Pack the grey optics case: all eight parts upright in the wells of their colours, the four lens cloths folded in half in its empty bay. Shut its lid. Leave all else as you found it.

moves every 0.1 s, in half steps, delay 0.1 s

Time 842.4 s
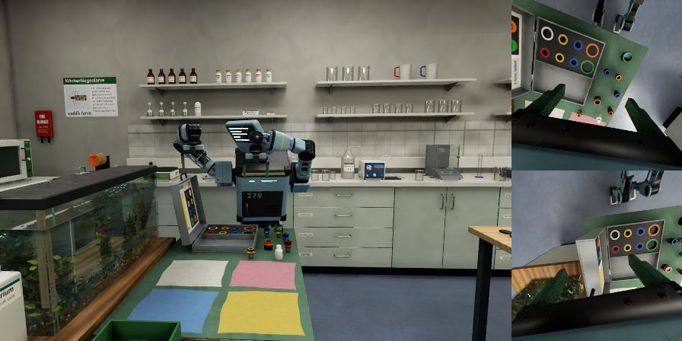C507 R413550711501600500600499504110e384517779 L501561687500600500600500504110e573525709

hold
L502504500500502500500
L502508500498508500495
L504514498498516502500
L508522497498524504492
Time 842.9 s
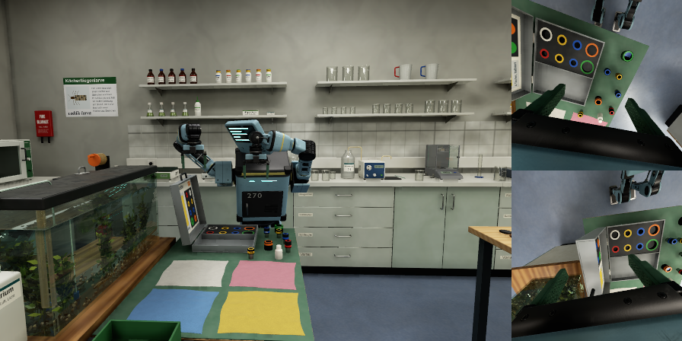C507 R413550711501600500600499504110e384517779 L502563687500600499600500498110e574526708

L512530497496528504500
L512532497496530504496
L510532497496532504500
L510532497496532504497
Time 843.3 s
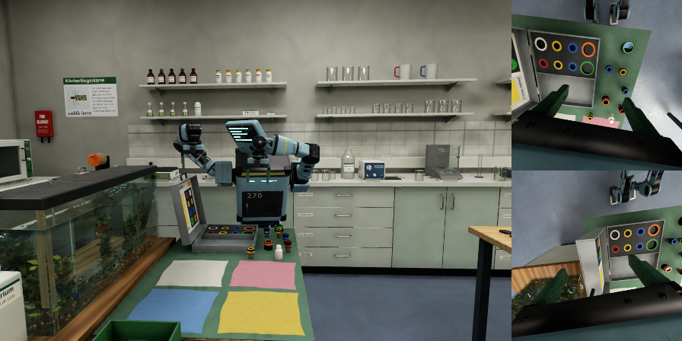C507 R413550711501600500600499504110e384517779 L504570687496600497597503475098e579531705

L510532497494532504500
L510532497494532504496e526518494
L512532497496532504500
L512532497496532502496
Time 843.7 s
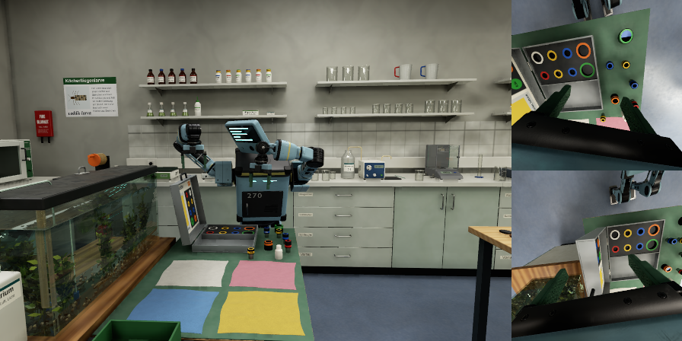C507 R413550711501600500600499504110e384517779 L506577686492600495588505452091e585536704

L510532497496532504500
L510532499496532504497
L512532499496532504500
L510532497496532504496
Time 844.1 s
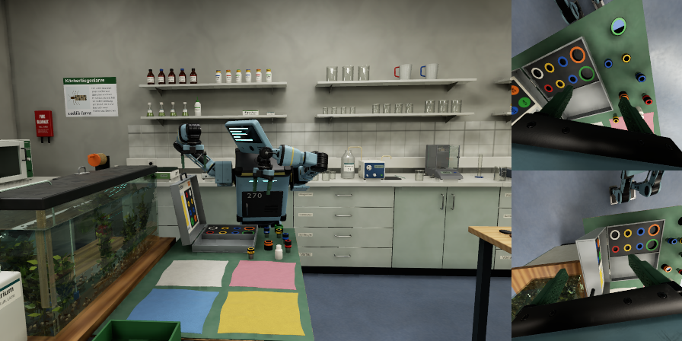C507 R413550711501600500600499504110e384517779 L509584686487599495573506432084e590543702

L510532497496532504500
L510532499496532504496
L510532499496532504500e520522498
L510532497494532502497
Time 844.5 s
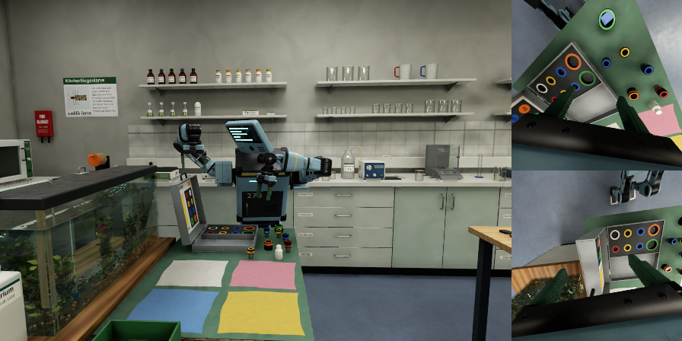C507 R413549711501600500600499504110e384517779 L511591686483598496554506416076e595549701

L512532497494532504500
L512532499496532504496
L512532499496532504500
L510534499496530504496
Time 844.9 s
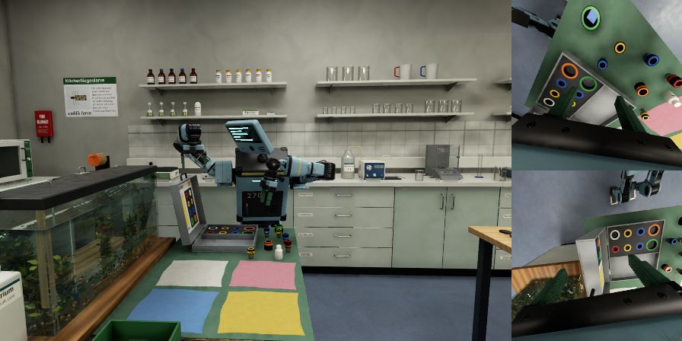C507 R413550711501600500600499504110e384517779 L513598685479598497531504405069e600556701

L510538499496532504500
L508542499496532502497
L508552497496532502500
L506562498496532504500e516536503
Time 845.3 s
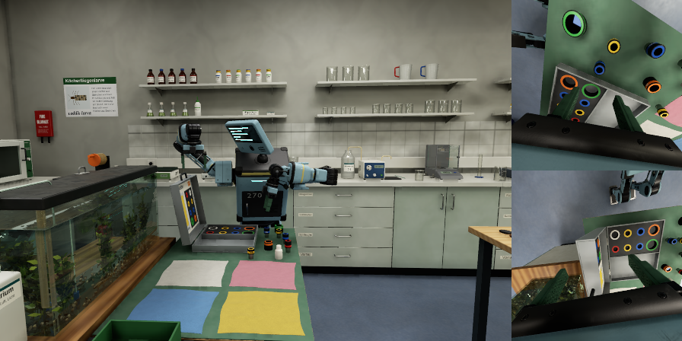C507 R413550711501600500600499504110e384517779 L515608685476597500507502400062e603564701

L502568498496524504500
L496568500498516502500
L494556501
L494536499498502500500
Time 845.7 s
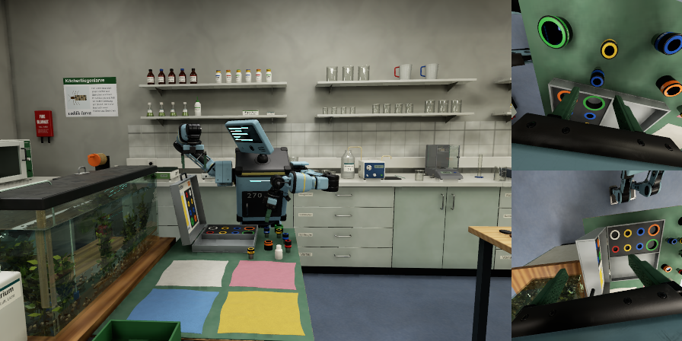C507 R413550711501600500600499504110e384517779 L515622685474597502493501400062e604572701

L498520500
hold
L500500500
hold
L500500498500500500496
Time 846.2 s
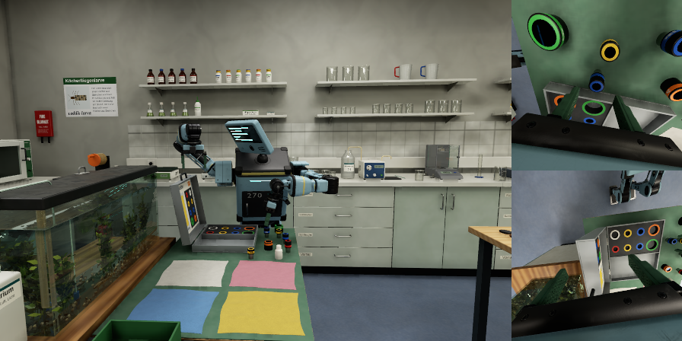C507 R413550711501600500600499504110e384517779 L514624685474597501493500400062e604573701

L500504500
L500514500500500500494
L500526502
L498536502500500500497
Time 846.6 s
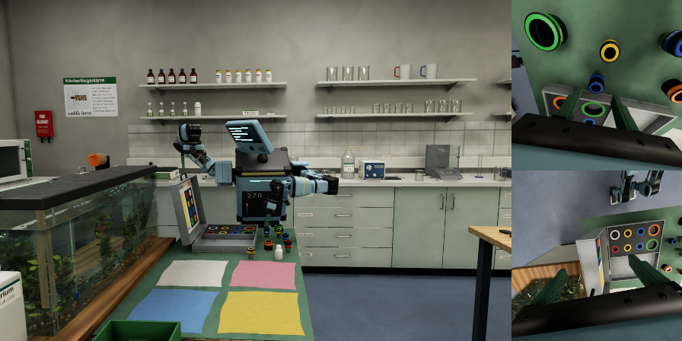C507 R413550711501600500600499504110e384517779 L514627685474597501493500400054e604575701

L498538502
L500534500
L500524500
L500516500
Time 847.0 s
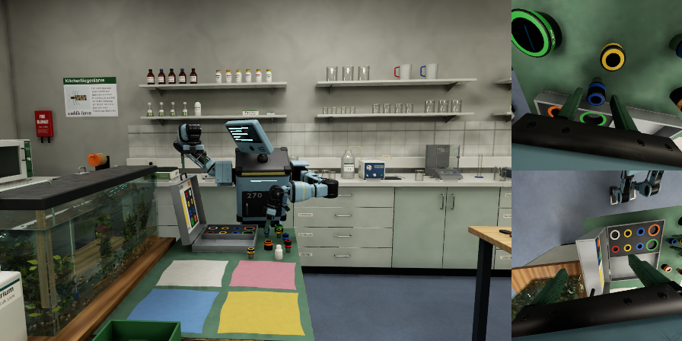C507 R413550711501600500600499504110e384517779 L514634685474597501493500400051e604579701

L500510502
Le498492498
L500500500
L500498500500500500472
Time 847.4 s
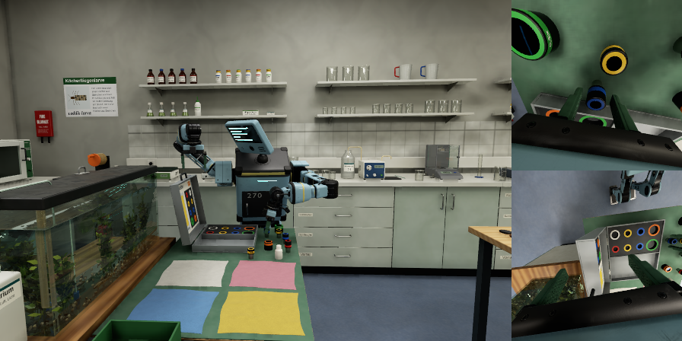C507 R413550711501600500600499504110e384517779 L514636685474597501493500400051e604578701

hold
hold
hold
hold
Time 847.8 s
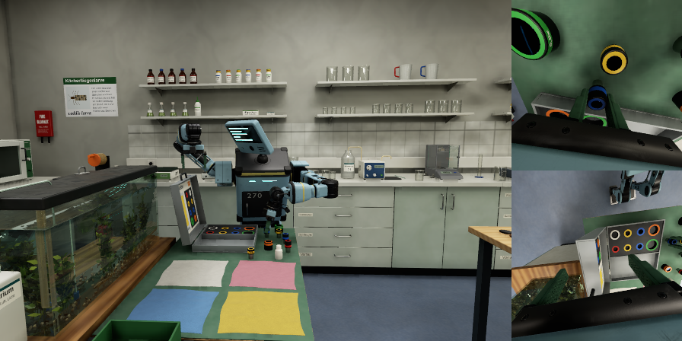C507 R413550711501600500600499504110e384517779 L514635685474597501493500400030e604578701

hold
L500492500
L500480500
L500462500
L498446500
L490436505
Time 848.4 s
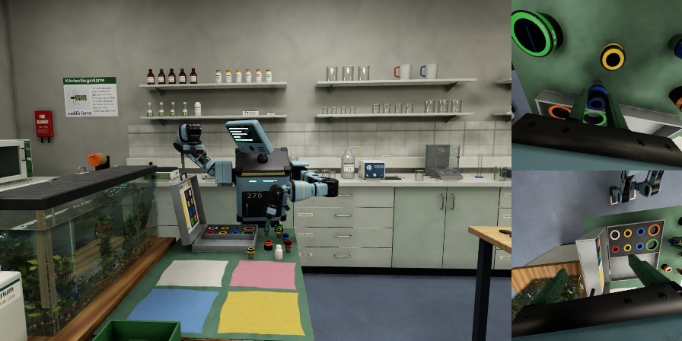C507 R413550711501600500600499504110e384517779 L514630685474597501493500400030e604575701

L477434512
L458450522
L440472531
L431488534e441484485
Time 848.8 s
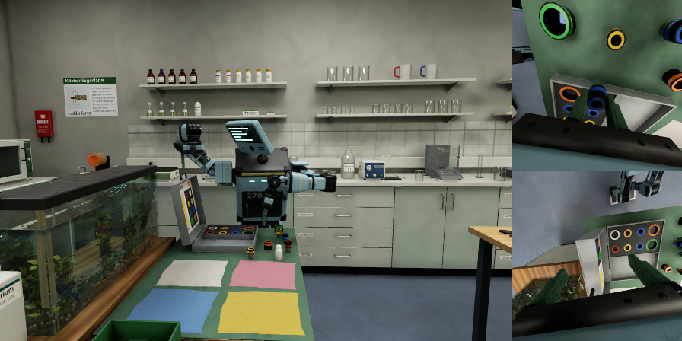C507 R413549711501600500600499504110e384517779 L508618689474597501493500400030e596569698

L429496536
L429500536
L429502536
L429500536
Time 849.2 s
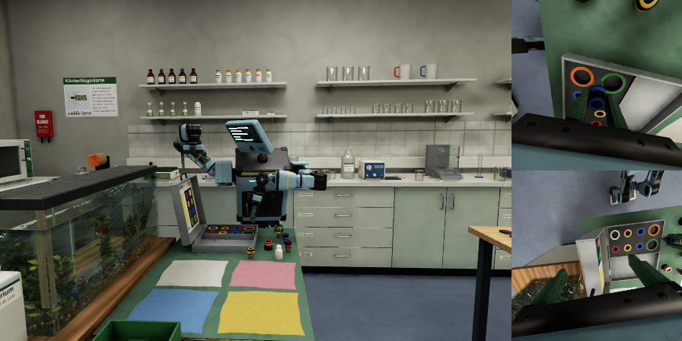C507 R413550711501600500600499504110e384517779 L492617697475597501493500400030e581568696

L431500536
L435508534e432496502
L442520529e444506503
L460532521502500502500e460516503
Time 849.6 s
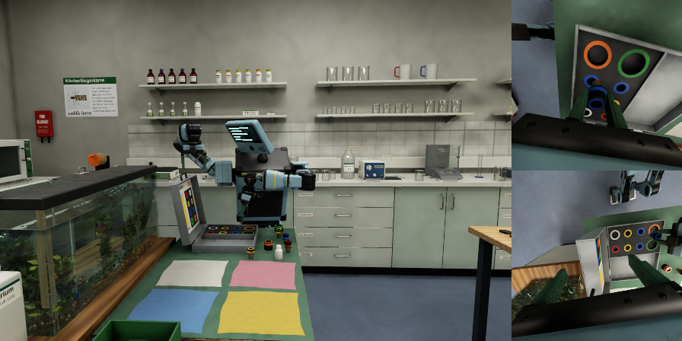C507 R413550711501600500600499504110e384517779 L477618704475597501493499400030e566568696

L479538512
L492532503
L498522500
hold
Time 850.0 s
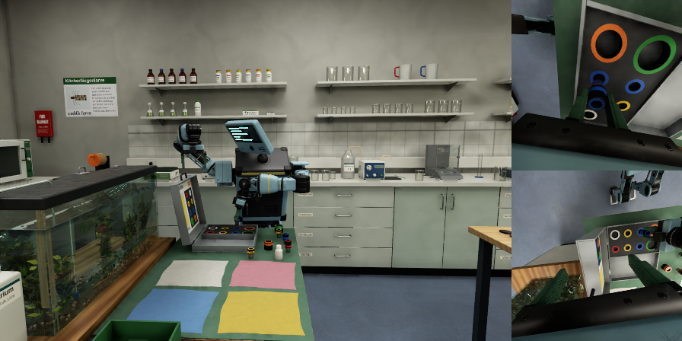C507 R413550711501600500600499504110e384517779 L473625706474597502493500400030e563571696

L502502500
hold
hold
L502504500
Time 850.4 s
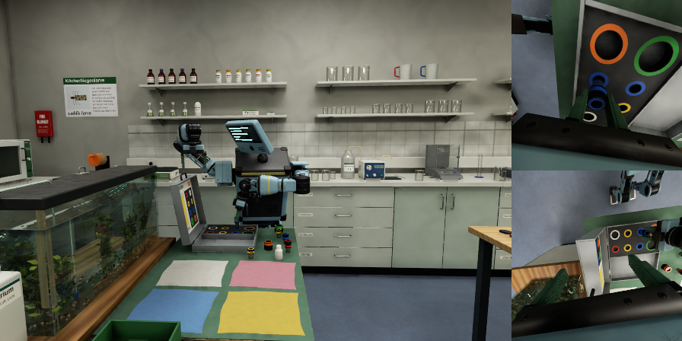C507 R413550711501600500600499504110e384517779 L473626706474597502493500400030e564572696

L502508498
L502510498
L500510500
L500510500
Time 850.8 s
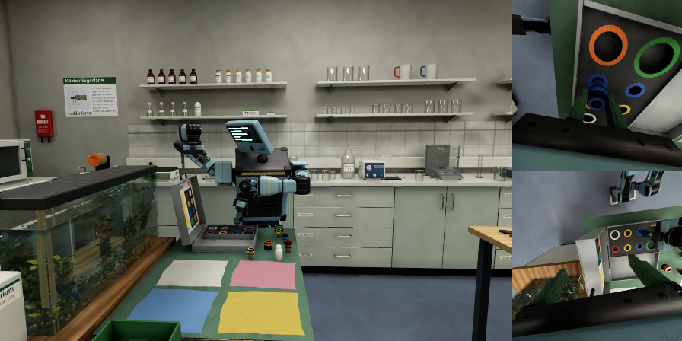C507 R413550711501600500600499504110e384517779 L473628706474597502493500400030e564573696

L500512500
L500516500
L500518500
L500518500
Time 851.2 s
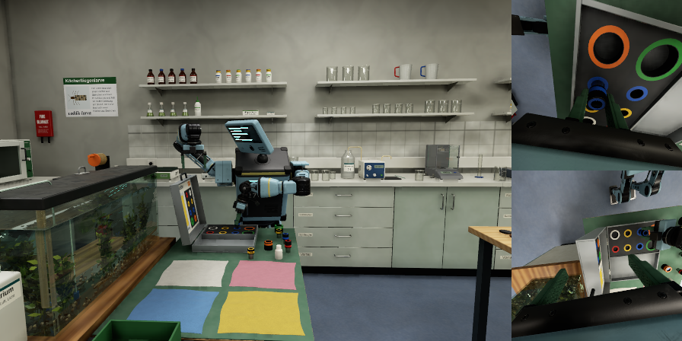C507 R413550711501600500600499504110e384517779 L473631706474597502493500400030e564575696

L500516500
L500512500
L500510500
hold
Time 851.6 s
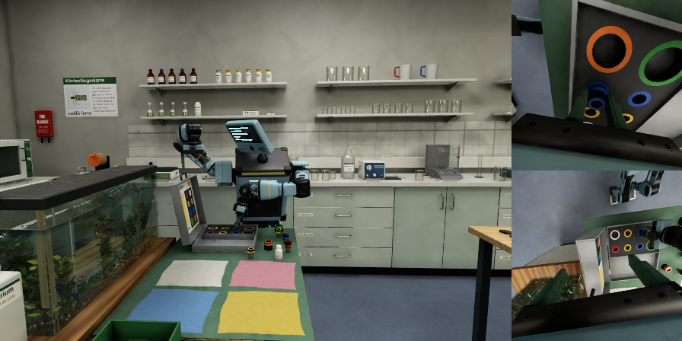C507 R413550711501600500600499504110e384517779 L473634706474597502493500400030e564576696

hold
hold
L500502500500500500513
L500500500
hold
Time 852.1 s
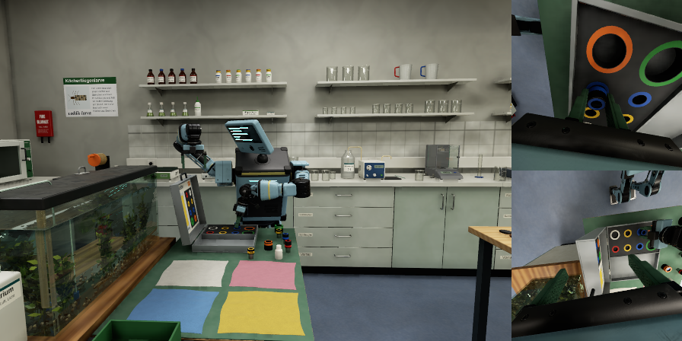C507 R413550711501600500600499504110e384517779 L473634706474597502493500400043e564577696

L500496500
L500486500
L500474500
L502450498e502466498
